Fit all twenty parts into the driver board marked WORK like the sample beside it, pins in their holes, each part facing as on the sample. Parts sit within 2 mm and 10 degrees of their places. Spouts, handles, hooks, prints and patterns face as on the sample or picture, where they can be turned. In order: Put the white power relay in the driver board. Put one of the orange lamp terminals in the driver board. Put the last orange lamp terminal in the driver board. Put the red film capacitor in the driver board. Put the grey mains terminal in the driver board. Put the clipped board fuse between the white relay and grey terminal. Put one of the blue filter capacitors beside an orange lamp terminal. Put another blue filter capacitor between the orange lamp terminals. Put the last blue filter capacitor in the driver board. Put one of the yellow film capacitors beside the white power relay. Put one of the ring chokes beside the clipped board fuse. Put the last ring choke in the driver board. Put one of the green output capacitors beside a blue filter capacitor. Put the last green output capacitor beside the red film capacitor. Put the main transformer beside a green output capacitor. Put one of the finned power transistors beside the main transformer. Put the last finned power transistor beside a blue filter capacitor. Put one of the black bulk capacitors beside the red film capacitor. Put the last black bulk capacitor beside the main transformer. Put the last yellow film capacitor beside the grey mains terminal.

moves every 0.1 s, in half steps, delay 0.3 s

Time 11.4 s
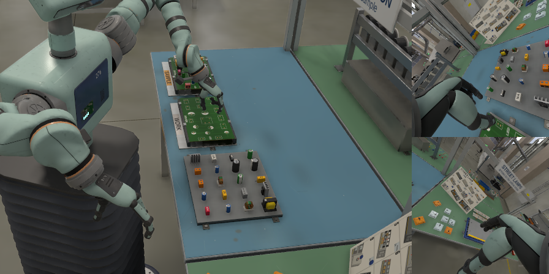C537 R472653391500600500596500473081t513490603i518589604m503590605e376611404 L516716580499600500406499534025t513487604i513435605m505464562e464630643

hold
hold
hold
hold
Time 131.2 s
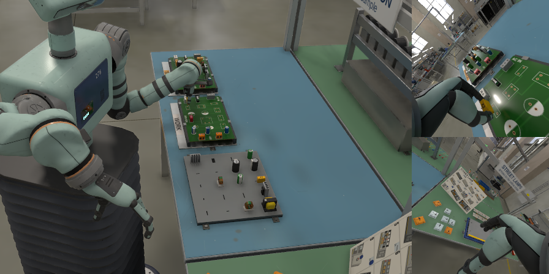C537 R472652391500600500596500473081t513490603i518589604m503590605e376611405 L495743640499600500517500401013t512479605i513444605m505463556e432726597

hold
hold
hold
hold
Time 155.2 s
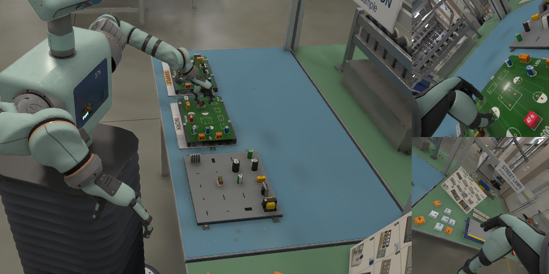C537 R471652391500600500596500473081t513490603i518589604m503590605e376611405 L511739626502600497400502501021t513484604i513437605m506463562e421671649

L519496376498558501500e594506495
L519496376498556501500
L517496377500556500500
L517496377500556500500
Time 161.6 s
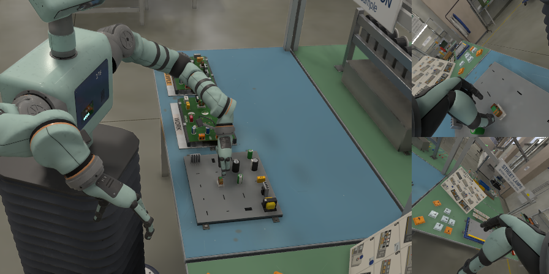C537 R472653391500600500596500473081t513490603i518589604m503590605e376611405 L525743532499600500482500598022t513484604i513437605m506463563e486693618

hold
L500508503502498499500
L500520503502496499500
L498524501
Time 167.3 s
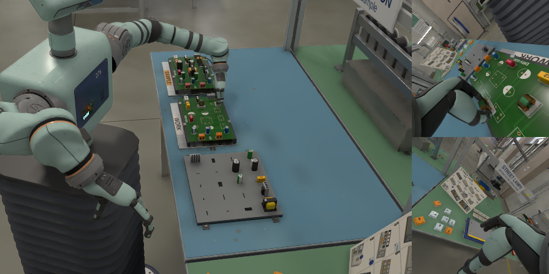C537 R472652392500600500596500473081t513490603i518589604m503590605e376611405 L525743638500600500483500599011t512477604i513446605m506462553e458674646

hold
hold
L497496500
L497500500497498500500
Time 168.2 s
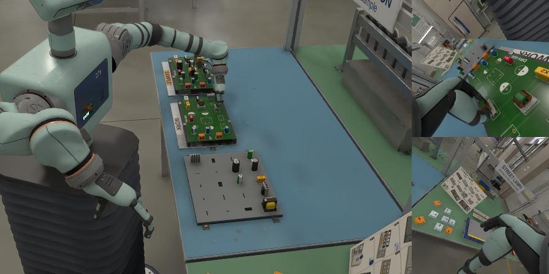C537 R472652391500600500596500473081t513490603i518589604m503590605e376611405 L524746638500600498482502598011t512477604i513446605m506462553e458677645

L499500498
L499500498
L497502500
L498502501
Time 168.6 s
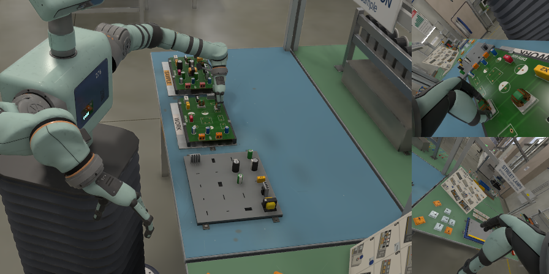C537 R472652391500600500596500473081t513490603i518589604m503590605e376611405 L524747638500600497481503598011t512477604i513446605m506462553e459678644

L498502501t502491498
hold
hold
L499500498
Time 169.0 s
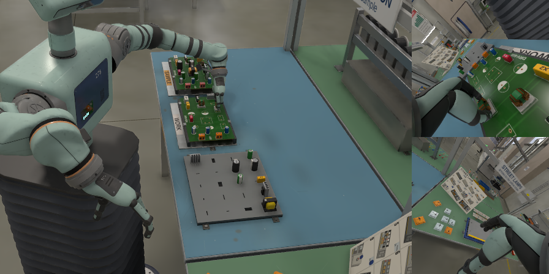C537 R472652391500600500596500473081t513490603i518589604m503590605e376611405 L524748638500600497481503598010t512477604i513447605m506462553e459679644

L499502498
hold
L498504501
hold
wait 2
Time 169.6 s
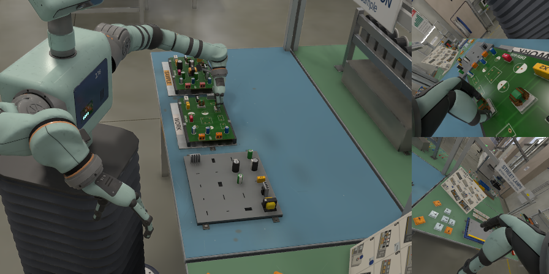C537 R472652391500600500596500473081t513490603i518589604m503590605e376611405 L524748638500600497481503598009t513476604i513447605m506462553e459679644

L498498501
L498492501
L500490500
L499492498499502498500
L498496497
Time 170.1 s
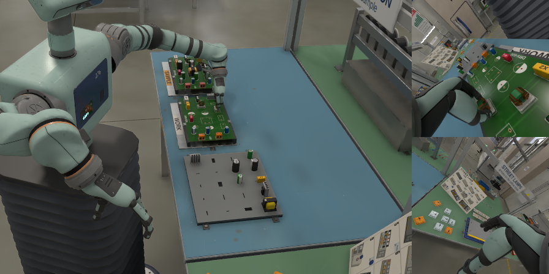C537 R472653391500600500596500473081t513490603i518589604m503590605e376611405 L524748638500600497481503598009t513476604i513447605m506462553e459679644

L499500498
L500500497
L500500497
L500500500t500492498
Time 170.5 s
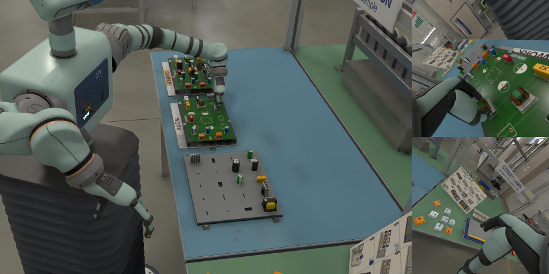C537 R472652392500600500596500473081t513490603i518589604m503590605e376611405 L524748638500600496482504598009t513476604i513447605m506462553e459678644

L498500501
hold
hold
L498498501
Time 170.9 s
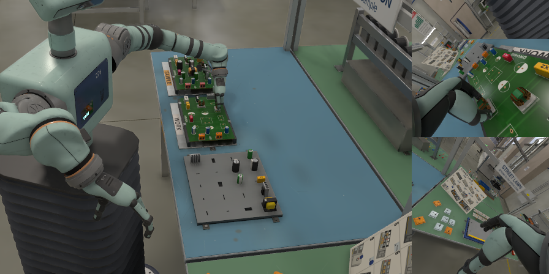C537 R472652391500600500596500473081t513490603i518589604m503590605e376611405 L525748638500600496482504598009t514476604i513447605m506462553e459679644

hold
hold
L497498500
L497500500
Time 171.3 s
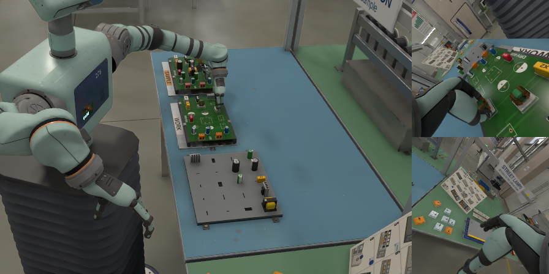C537 R472652391500600500596500473081t513490603i518589604m503590605e376611405 L525749638500600496482504598009t513476604i513447605m506462553e459679643

L498502501
hold
hold
hold
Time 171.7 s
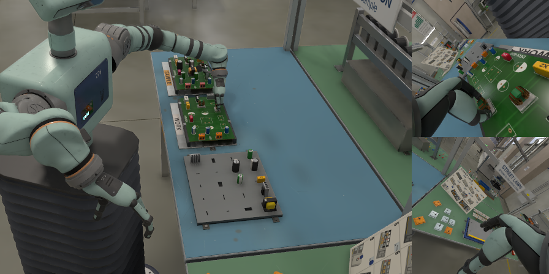C537 R472652391500600500596500473081t513490603i518589604m503590605e376611405 L525749638500600496482504598009t513476604i513447605m506462553e459680643

Lt500496499i500504499
Lt501500500i500501500
Lt500501500i500499500
Lt500502500i500499500
Lt500502500i500498500
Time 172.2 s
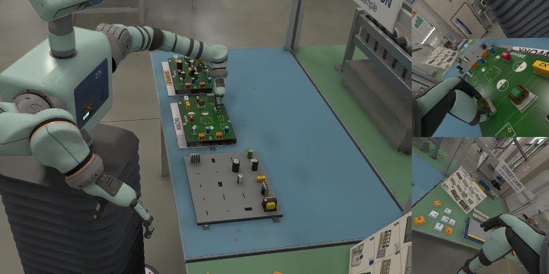C537 R472652391500600500596500473081t513490603i518589604m503590605e376611405 L525749638500600496482504598009t513476604i513446605m506462553e459680643

Lt500503500i500497500
Lt500505500i500495500m500501503
Li500495500m500500505
hold
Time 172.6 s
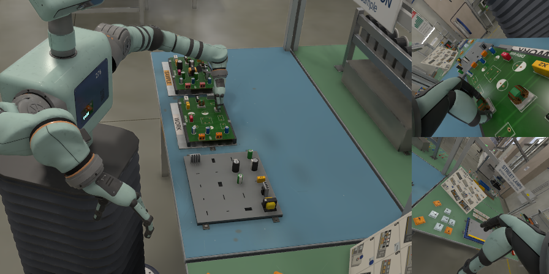C537 R472652391500600500596500473081t513490603i518589604m503590605e376611405 L525749638500600496482504598012t513478604i513444605m506462553e459680643

Lt500502500m499500505
L499492498m499501504
L499480498m500501504
L497464500m500500502e492490509
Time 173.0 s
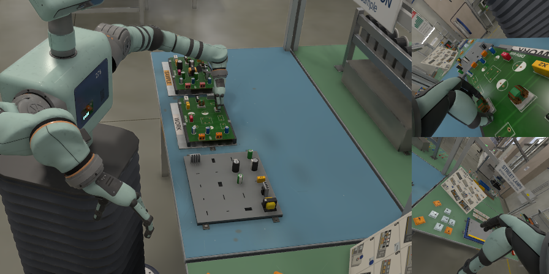C537 R472652391500600500596500473081t513490603i518589604m503590605e376611405 L525749638500600496482504598019t513482604i513439605m506462557e459680643

L497450500m500500502
L506452481
L520468447
L534484415t500499500
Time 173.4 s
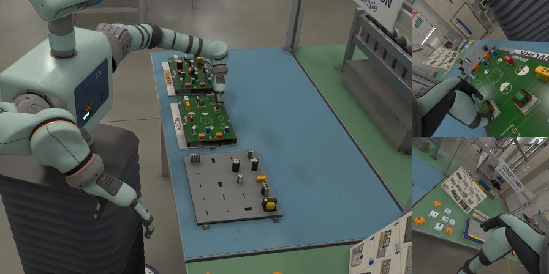C537 R472652391500600500596500473081t513490603i518589604m503590605e376611405 L525744638500600496482504598019t513483604i513438605m505463562e458678644

L542494393501500502500t500495500i500504500m500500499
L545496384t500498500i500501500m500499500
L545496381502500499500t500498500i500502500m500500499
L545496381t500494499i500506499m500500499
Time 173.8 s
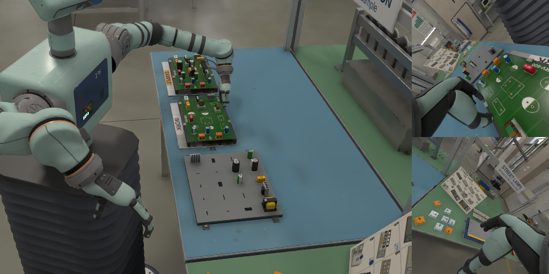C537 R472652392500600500596500473081t513490603i518589604m503590605e376611405 L529739628500600497482503598019t513483604i513438605m505464562e459675645

L545496381502500499500t500501500i500501500m500500501
L545498381m500500501
L545500384502500499500
L540504397
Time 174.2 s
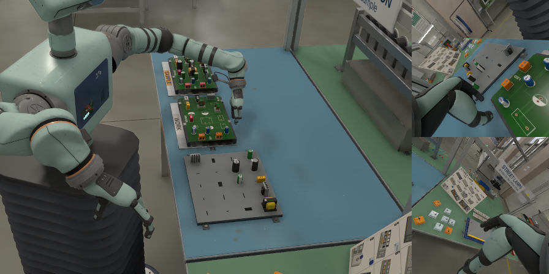C537 R472652391500600500596500473081t513490603i518589604m503590605e376611405 L540739599500600499482501598012t513478604i513443605m505463561e468680639

L530512417i500499500
L520518443
L510520470
L503514488
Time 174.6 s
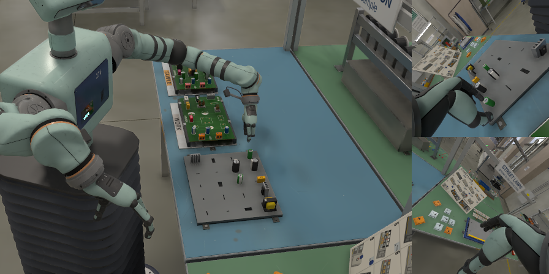C537 R472653391500600500596500473081t513490603i518589604m503590605e376611405 L550740575499600500482500598016t513481604i513441605m505463562e482686628

hold
L498500501
hold
hold
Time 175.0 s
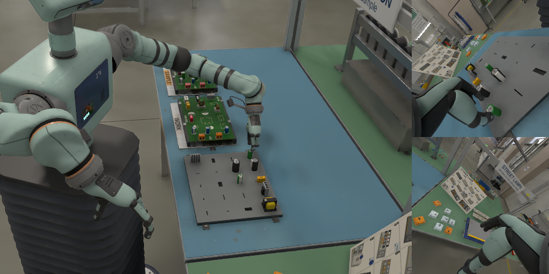C537 R472652391500600500596500473081t513490603i518589604m503590605e376611405 L552744569500600500482500598016t513481604i513440605m505463562e486689622

L498506501
L498516501
L498522501
L497522502
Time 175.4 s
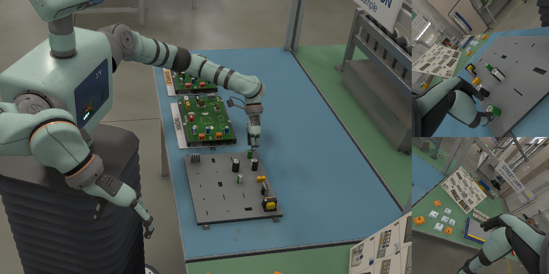C537 R472652391500600500596500473081t513490603i518589604m503590605e376611405 L552745569500600500482500598016t513481604i513440605m505463562e486690622

L498516501
L498510501t500498500i500502500
L498504501t500496500i500504500
hold
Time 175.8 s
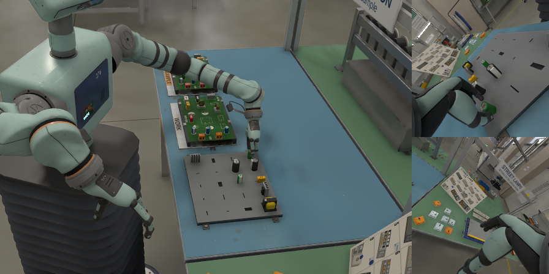C537 R472652391500600500596500473081t513490603i518589604m503590605e376611405 L552750569500600500482500598016t513481604i513440605m505463562e485692620

Lt500496500i500504500
Lt500497500i500504500
Lt500497500i500504500
Lt500497500i500504500
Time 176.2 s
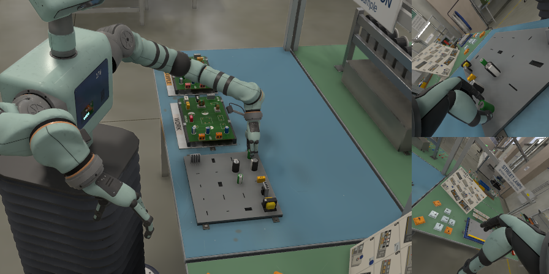C537 R472652391500600500596500473081t513490603i518589604m503590605e376611405 L552751569500600500482500598012t513478604i513443605m505463562e485693619

Lt500497500i500504500
Lt500498499i500502499
Lt500495498i500505498m500500497
L498496501i501505498
L498482501t501494499i501506499
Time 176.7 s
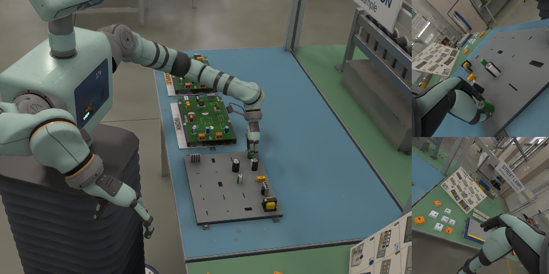C537 R472652391500600500596500473081t513490603i518589604m503590605e376611405 L552751569500600500482500598007t513475604i513447606m505463562e485693619

L497464502m500500497
L490444510
L477432522t500494499m500500497
L452442549
L429462576501498502500
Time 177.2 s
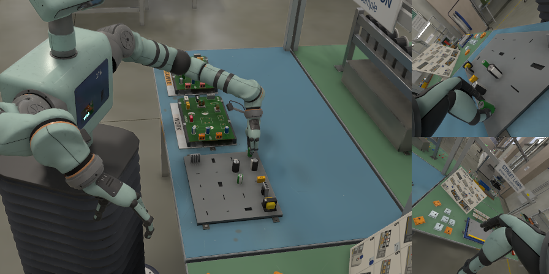C537 R472652391500600500596500473081t513490603i518589604m503590605e376611405 L552749569500600500482500598006t513474604i513448605m505463560e485691621

L416480591501496502500m500500498
L412492596498496501500
L414502595
L419508588500498503500
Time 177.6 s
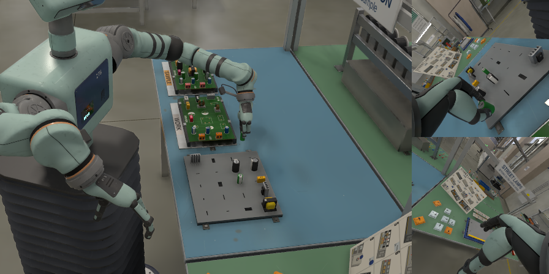C537 R472653391500600500596500473081t513490603i518589604m503590605e376611405 L543736579500600501481499598006t513474604i513448605m505463556e476682634

L433518570501498502500
L448528554
L470532533
L488526514
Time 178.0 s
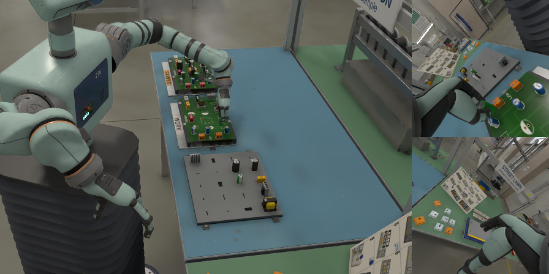C537 R472652392500600500596500473081t513490603i518589604m503590605e376611405 L525736599500600500478500598006t513474604i513448605m505463555e457673646

L495514504
hold
hold
hold
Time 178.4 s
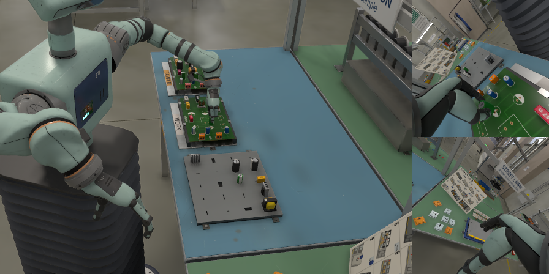C537 R472652391500600500596500473081t513490603i518589604m503590605e376611405 L518743607500600500478500598006t513474604i513448605m505463555e450674648

hold
L498502501
L500508503
L500506500
L499504498
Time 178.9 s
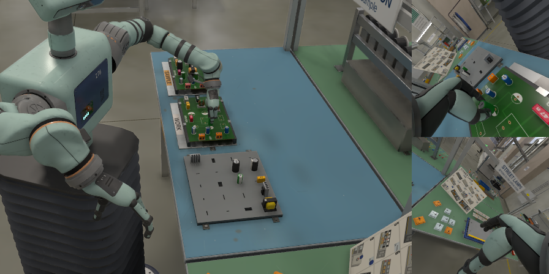C537 R472652391500600500596500473081t513490603i518589604m503590605e376611405 L517744607500600501478499598006t513474604i513448605m505463555e450674648

L499502498
L500500500
L500500500
L498502501
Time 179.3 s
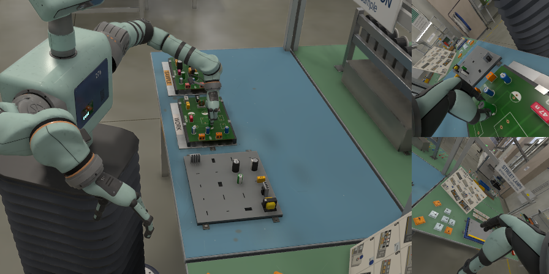C537 R472652391500600500596500473081t513490603i518589604m503590605e376611405 L517745607500600501478499598006t513474604i513448605m505463555e450676647

L498502501
L498502501
hold
hold
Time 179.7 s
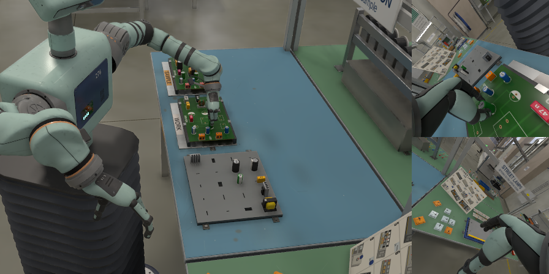C537 R472652391500600500596500473081t513490603i518589604m503590605e376611405 L518746607500600501478499598006t513474604i513448605m505463555e450676647

Lt501496499i500504499
Lt500499500i500502500
Lt500501500i500499500
Lt500502500i500499500
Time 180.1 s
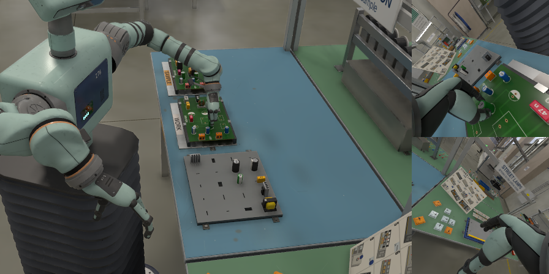C537 R472652391500600500596500473081t513490603i518589604m503590605e376611405 L518747607500600501478499598006t512474604i513448606m505463555e450677647

Lt500502500i500498500
Lt500503500i500498500
Lt500503500i500496500
L499498498m500500502
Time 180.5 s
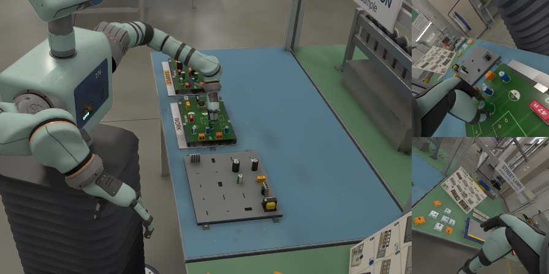C537 R472652391500600500596500473081t513490603i518589604m503590605e376611405 L517747607500600501478499598009t512476605i513446606m505463555e450677647

hold
Lm500500505
L500496500m500500505
L500488500
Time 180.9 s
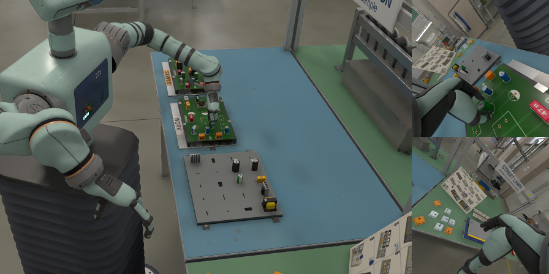C537 R472652391500600500596500473081t513490603i518589604m503590605e376611405 L517747607500600501478499598013t512478605i513442606m505463556e450677647

L498478501
L497466500m500500502
L500458493500498500500
L511466464500490500500
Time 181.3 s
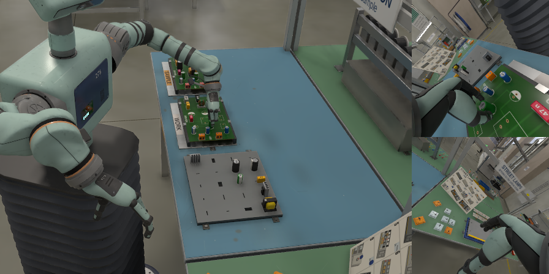C537 R472652391500600500596500473081t513490603i518589604m503590605e376611405 L518746607500600501478499598014t512479604i513442606m505463561e450676647

L523480430500480500500t501502500i500499499
L534490402500464500500
L539496386500450500500i500499500
L539496378499442498500t500501500
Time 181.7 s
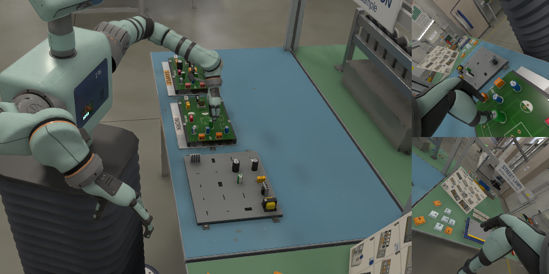C537 R472652391500600500596500473081t513490603i518589604m503590605e376611405 L519739602500600501473499596014t512479604i513442606m505464562e451671648

L538496374499440498500e553570458
L539496373498440497500e552604436
L542496376498440497500e556612411
L542498379499440498500e558606391
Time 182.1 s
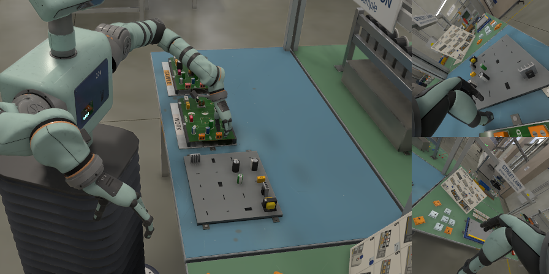C537 R472652391500600500596500473081t513490603i518589604m503590605e376611405 L527739577499600502439498579016t513481605i513440606m505463562e462674644

L540500383500444497500
L532508399500458497500
L522516423500474497500
L512522453500486497500
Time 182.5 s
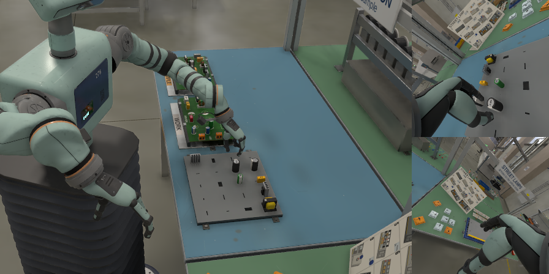C537 R472652391500600500596500473081t513490603i518589604m503590605e376611405 L537739550498600500411498545016t513481605i513441606m505463562e474696626

L504522479
L499514496
hold
hold
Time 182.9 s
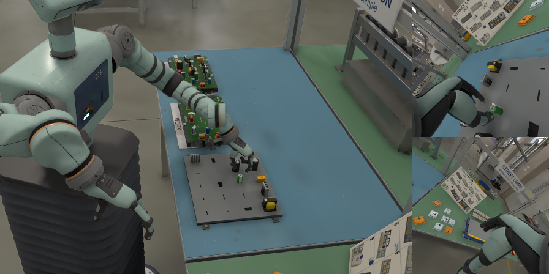C537 R472653391500600500596500473081t513490603i518589604m503590605e376611405 L541743536500600501404499529016t513481605i513441606m505463562e481707607

hold
L501508502
L501518502
L500520503
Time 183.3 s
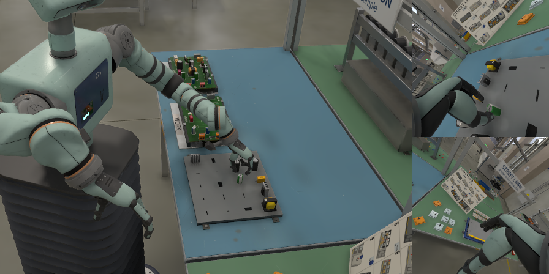C537 R472652391500600500596500473081t513490603i518589604m503590605e376611405 L541745535500600500404500529016t513481605i513441606m505463562e481708606

L498520501
L498518501
L498510501t500497500i500504500
L498504501t500495500i500506500
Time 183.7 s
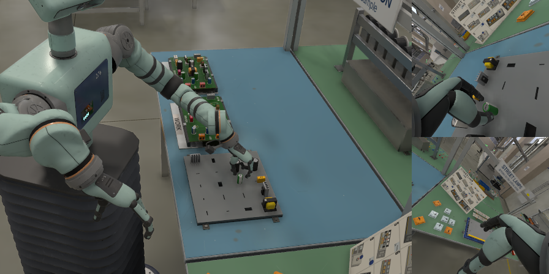C537 R472653391500600500596500473081t513490603i518589604m503590605e376611405 L542749536500600501404500529016t513481605i513441606m505463562e480709606

Lt500495500i500506500
Lt500495500i500506500
Lt500496500i500506500
Lt500496500i501507500
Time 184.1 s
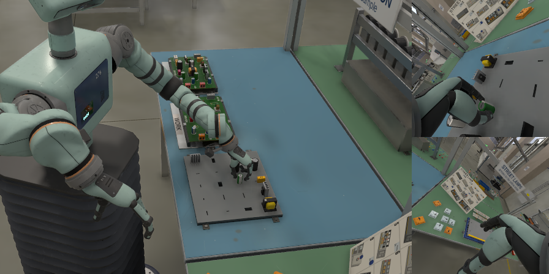C537 R472653391500600500596500473081t513490603i518589604m503590605e376611405 L542751535500600501404500529011t513478605i513444606m505463562e479709605

Lt500497499i501505498
Lt500495498i501506497m500500497
L500496503t500494498
L500482503t501490498i501508498
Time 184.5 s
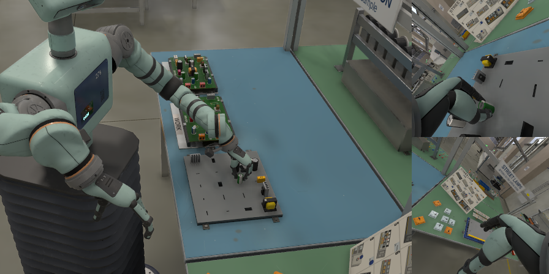C537 R472653391500600500596500473081t513490603i518589604m503590605e376611405 L542751535500600501404500529007t513476605i513448607m505463562e479709605

L498466501m500500497
L496446505
L492430516498504501500i501509498m500500497
L475434546498522501500
